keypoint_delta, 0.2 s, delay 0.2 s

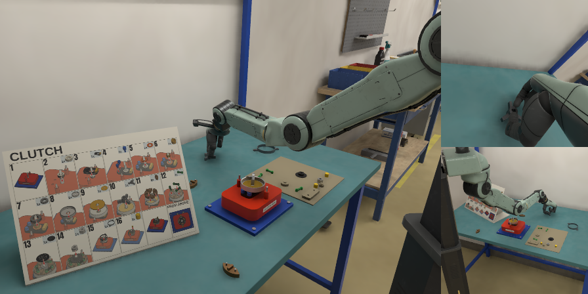R -30 572 1258, -12 99 2, -6 -3 100, 5, tips 22 37 129, 24 72 131, 8 52 82, -13 49 73. Base. Camera 587, 1 39 92, 100 -3 0

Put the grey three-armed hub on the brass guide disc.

R500485500500501505501501494t500504498i501496498m500501495r500502496 B500500500
